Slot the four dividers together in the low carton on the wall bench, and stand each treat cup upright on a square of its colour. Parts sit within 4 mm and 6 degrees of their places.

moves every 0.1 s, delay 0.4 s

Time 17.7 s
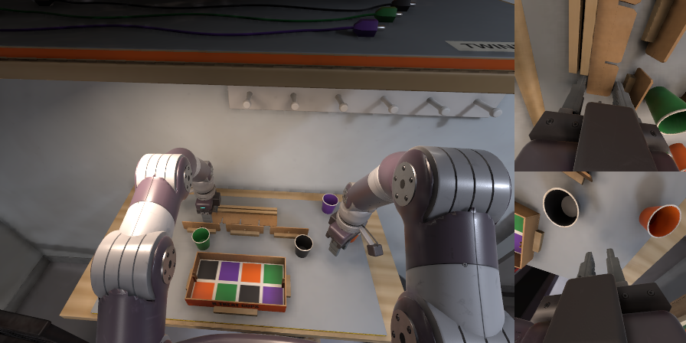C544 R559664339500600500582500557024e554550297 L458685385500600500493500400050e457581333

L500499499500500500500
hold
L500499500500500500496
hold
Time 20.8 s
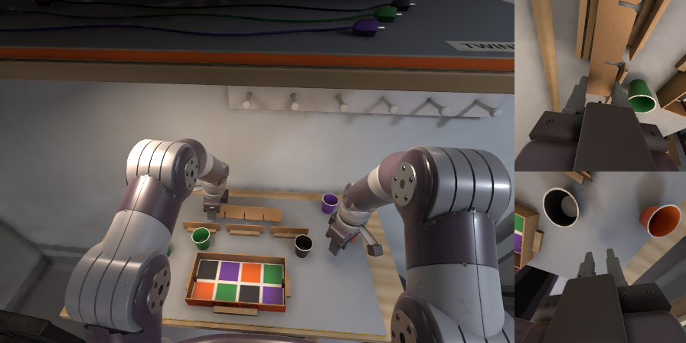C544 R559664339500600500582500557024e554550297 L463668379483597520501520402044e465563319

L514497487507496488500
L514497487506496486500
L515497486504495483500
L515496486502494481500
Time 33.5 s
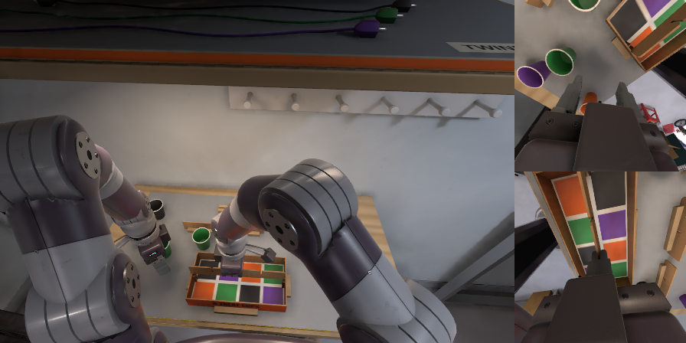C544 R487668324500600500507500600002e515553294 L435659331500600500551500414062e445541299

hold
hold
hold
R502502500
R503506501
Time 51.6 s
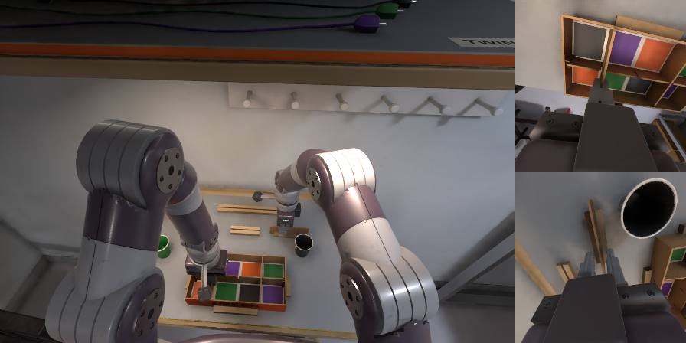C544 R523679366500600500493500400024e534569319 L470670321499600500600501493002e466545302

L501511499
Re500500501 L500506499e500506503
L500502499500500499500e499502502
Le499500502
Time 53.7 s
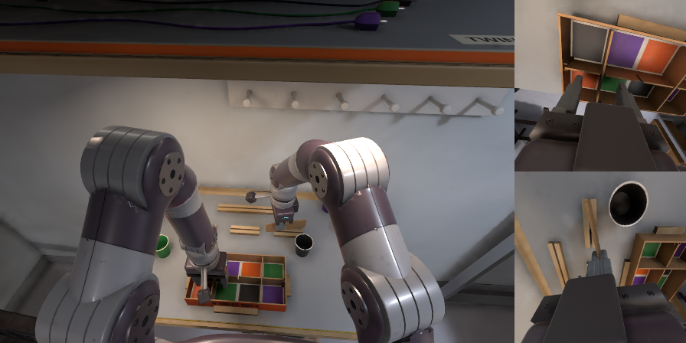C544 R518665359500600501518501402002e532559313 L470670321500600501600500493062e466547303

R474499463499468500500 L442498496500521501500
R474500463499468500500 L442498495500521501500
R475500464499468500500 L442499495500521501500
R475501465499469500500 L443499495500521502500
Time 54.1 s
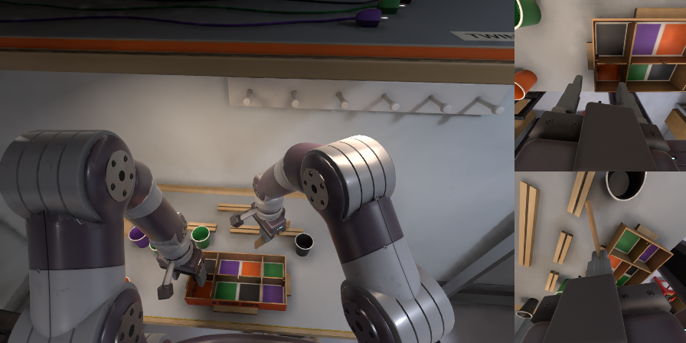C544 R508661345500600500561500420002e528552303 L453663320501600500596499471062e456541294

R477504466499470500500 L445499495500520502500
R479507469499472501500 L449498495500519501500
R485510478499479501500 L462499496500514501500
R492510487500487500500 L476499498500509502500
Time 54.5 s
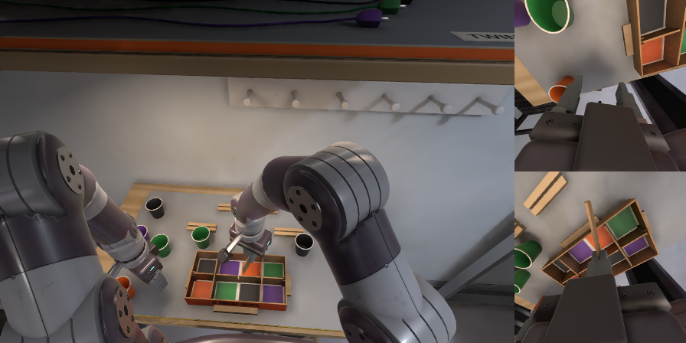C544 R496661330500600500590500456002e522549296 L429663319502600500582499443062e442542293

R498507495500494500500 L489499499
R501502498
hold
hold
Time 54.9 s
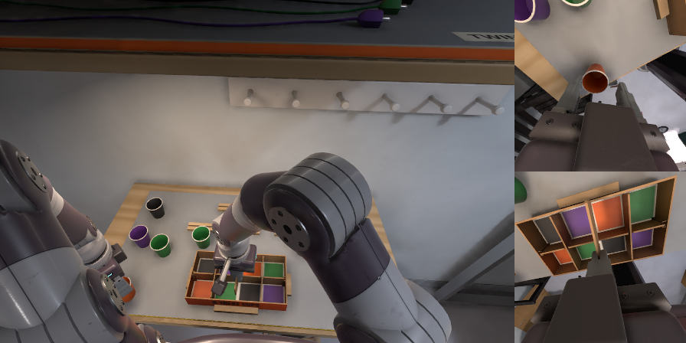C544 R489664320500600499599500490002e517549291 L410662318502600500567499426062e432544292

Re496497504 L500508499e490502510
L499517499500500500497
L499521499
L500520499500500500497
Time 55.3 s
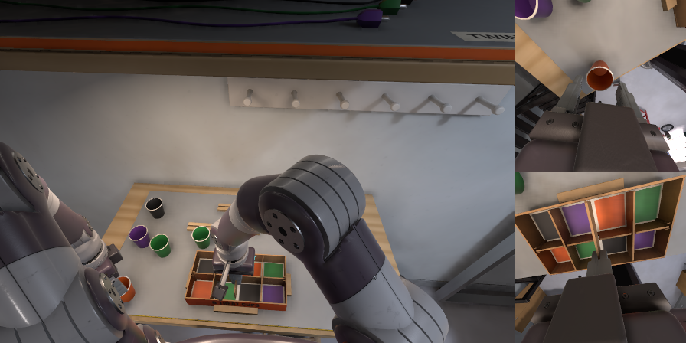C544 R488665319500600499600500493002e515550291 L408662318500600500565500424062e431544292

L501511499
L502503498500500501497
hold
L501498499500500500497
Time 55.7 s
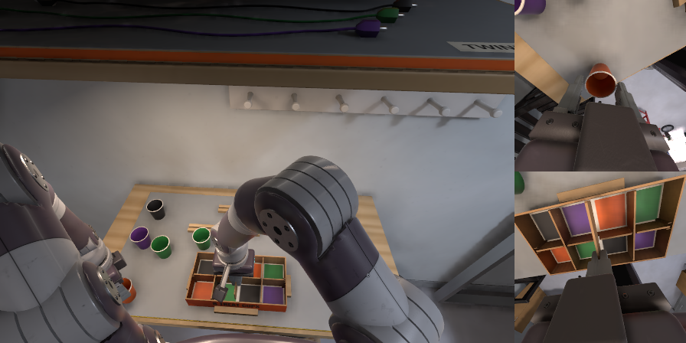C544 R488668319500600499600500493002e514551292 L408672318501600500565499424056e426549297

hold
hold
hold
hold
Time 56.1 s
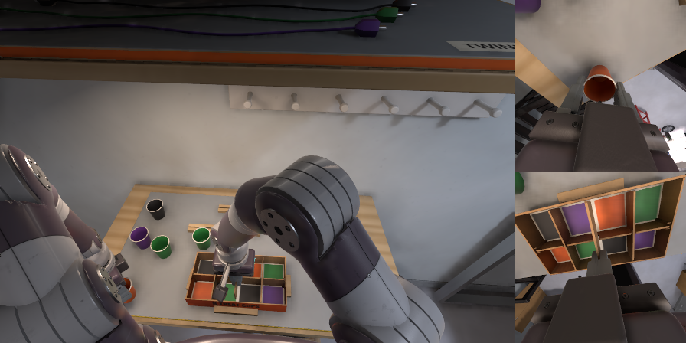C544 R488667319500600499600500493002e514551292 L408673317500600499565500424052e425551299

L501499499501500500497
L501499499501500500496
L501499499500500500509
L501499499500500500497
L501499500500500501509
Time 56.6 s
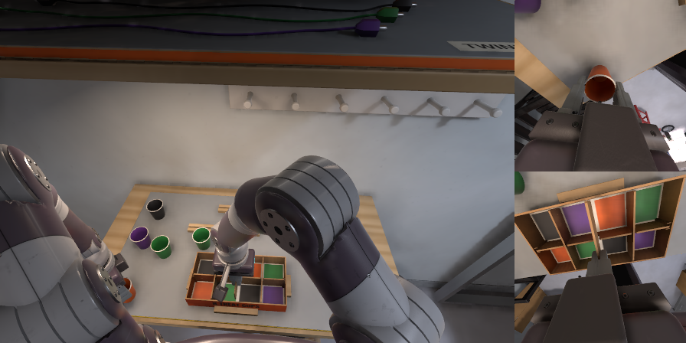C544 R488667319500600499600500493002e514551292 L408673317500600499565499424051e425551299

hold
L501499499500500500500
hold
hold
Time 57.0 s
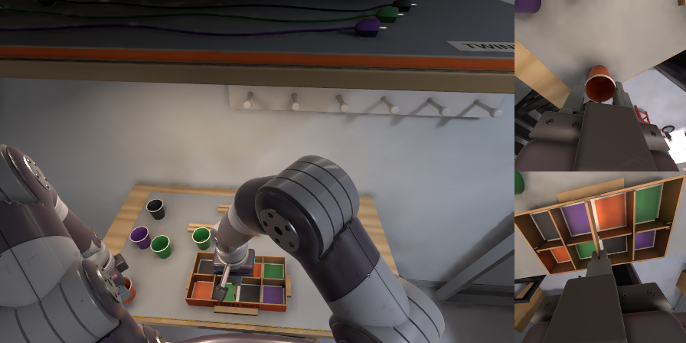C544 R488667319500600499600500493002e514551292 L408674317501600500565500424049e425551298

hold
R501503499
R501506499
R500508499
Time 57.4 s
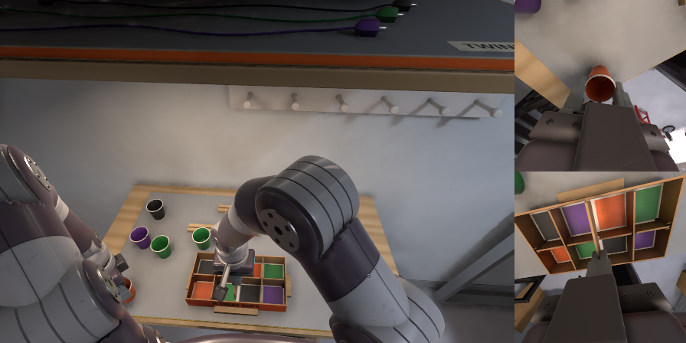C544 R488667319500600499600500493002e514551292 L408673317500600500565500424049e425551298

R500508500
R501511499
R501513499
R501516499500499501500
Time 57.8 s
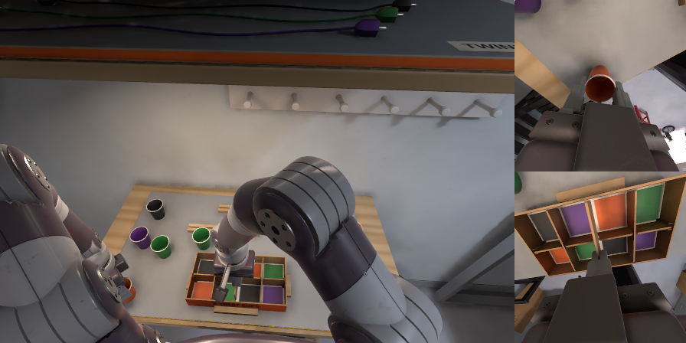C544 R488669319500600499600500493002e514552293 L408673317500600500565500424049e425551298

R501518499
R501516499
R500513499
R500507499
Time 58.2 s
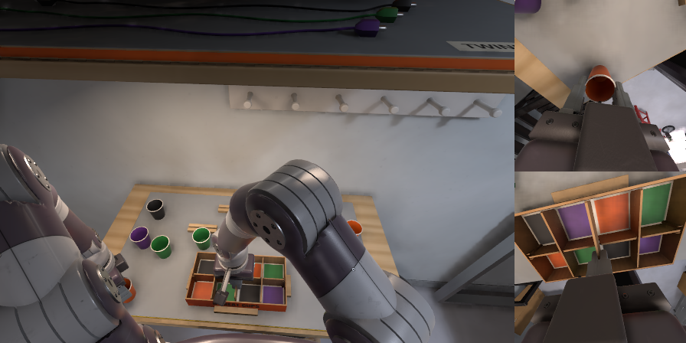C544 R488674319500600500600500493002e512555295 L408673318500600500565500424049e425551299

hold
hold
R501499499
hold
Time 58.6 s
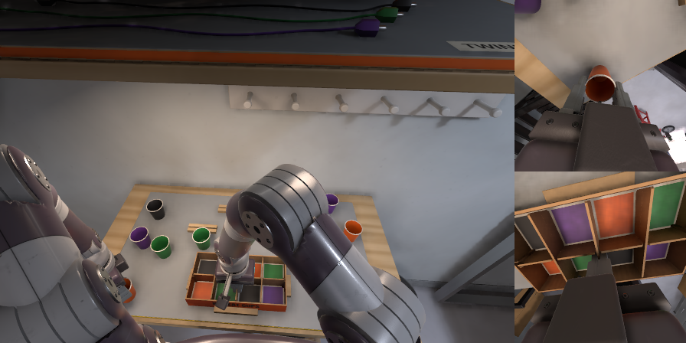C544 R488680319500600499600500494002e509559298 L408674317500600500565500424049e425551298

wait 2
R501499499500500500522 L501492499
L503483499
L511472500
L522465500
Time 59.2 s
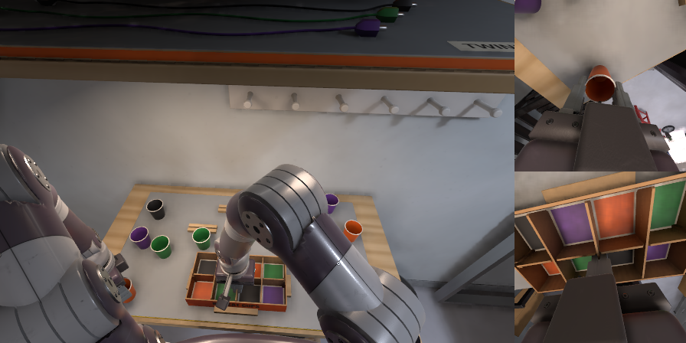C544 R488680319500600499600500494002e509559298 L408673317500600500565500424049e425551298

R501493499 L537468500
R501485500500500500538 L549477501
R502473500 L555486501
R505465502500502500500 L557493501
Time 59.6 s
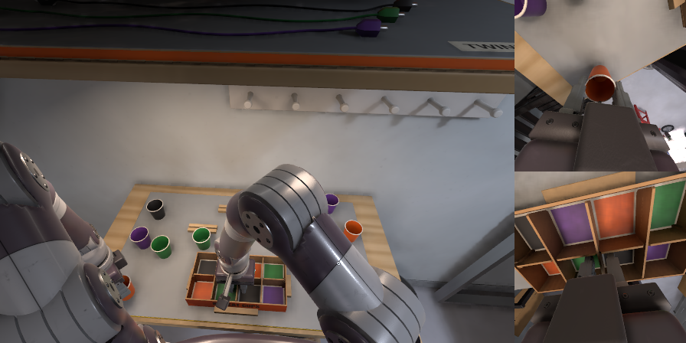C544 R488680319500600499600500494024e509559298 L410667318500600500565500424049e430547295

R517470510500508500500 L558497501500500499500
R531482519500514500500 L558499502
R543492526500519500500 L556502502e522501500
R549497529500522500500 L550505501500501499500e519503503
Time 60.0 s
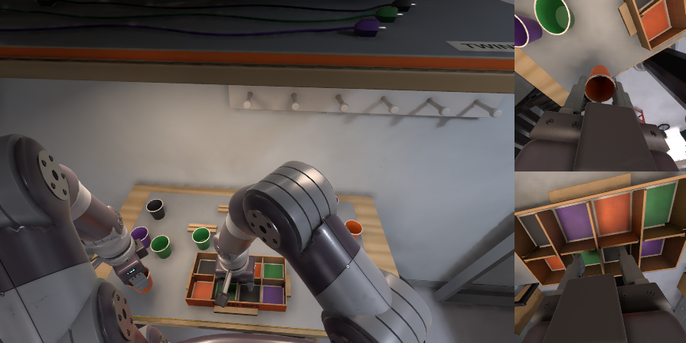C544 R488674319500600499600500494062e511555295 L428657318499600500565501424049e444539287

R551500531500522499500 L535507500e514504507
R550500531501522499500 L520508500e508505509
R550500531501522499500 L509506499
R549500530501522499500
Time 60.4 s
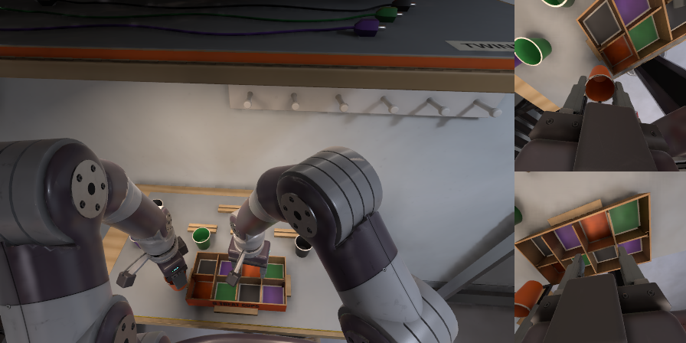C544 R499665326499600499597501476062e522549295 L451656319498600500565501424049e454538286

R546499528500521499500
R541500524500519499500
R529502516501513499500
R517502509501507499500
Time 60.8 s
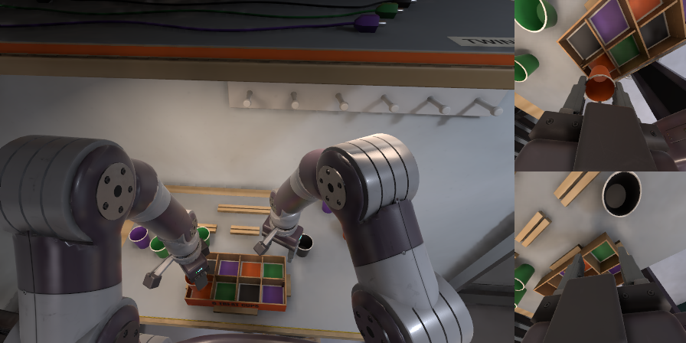C544 R520664339499600499584501446062e533549302 L461659319499600500565500424049e458539288

R507501503
R502500501501501499500
hold
hold
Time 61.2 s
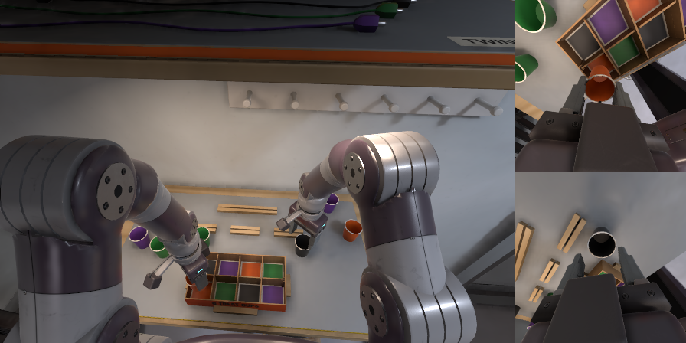C544 R536665349499600499568500426062e542552307 L461659319499600500565500424049e458539288

R500508498 L500506499
R500516497500500500497 L500514499500499500500
R500519498 L500522500
R500518499500500500497 L500527499
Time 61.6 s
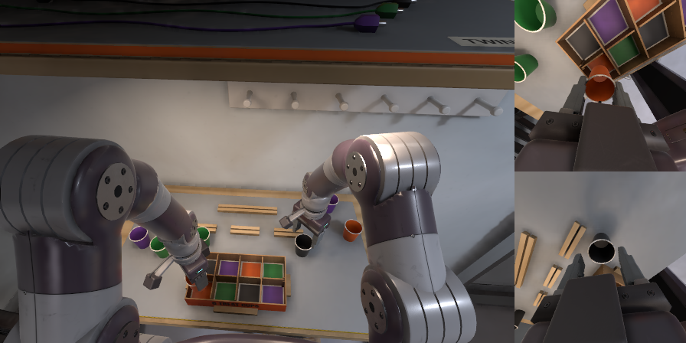C544 R538665350500600500566500425062e543552308 L461659319499600500565500424049e458539288

R500511499 L500522498
R500503498500500500497 L501514498
L501506499
R500499498500500500497 L500501499
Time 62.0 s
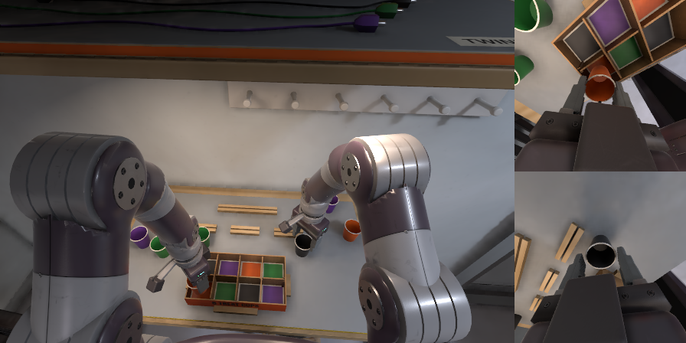C544 R538671350500600500566500425059e542555311 L461665319499600500565500424049e459542295

R500499499
hold
hold
R501499499500500500497
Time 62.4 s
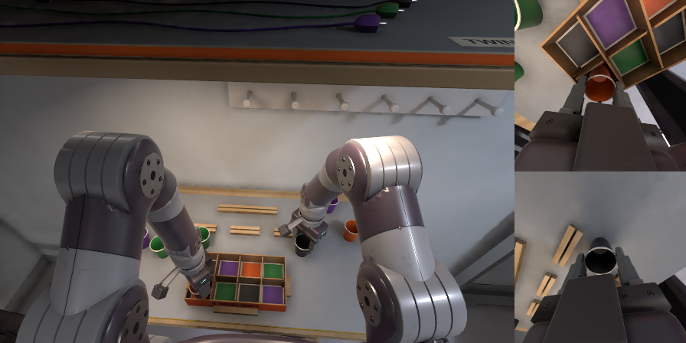C544 R538674349500600500566500425053e542557312 L462672319499600500565500424049e460547301

R501499499500500500496
R500499499501500500509
R500499499501500500497
R500499499500500500500
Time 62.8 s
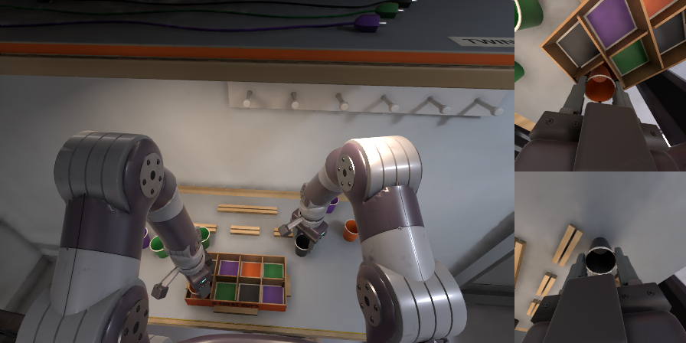C544 R538674349500600500566500425051e542557312 L461672319499600500565500424049e460547301

hold
R500500500500500500496
R500500499500500500509
R500499499500500500497
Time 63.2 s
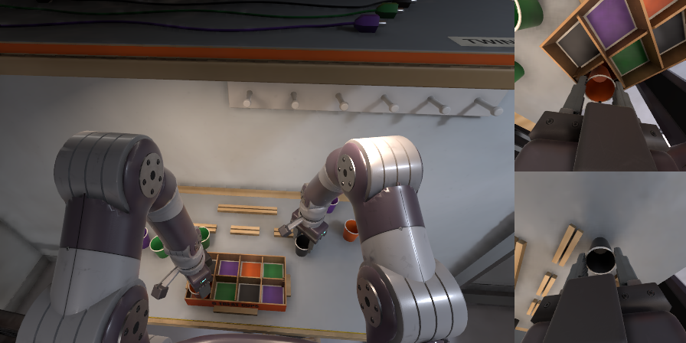C544 R538674349500600500566500425048e542557312 L461672319499600500565500424049e460547301

R500499499500500500496
R500499499500500500509
R500499499500500500497
hold
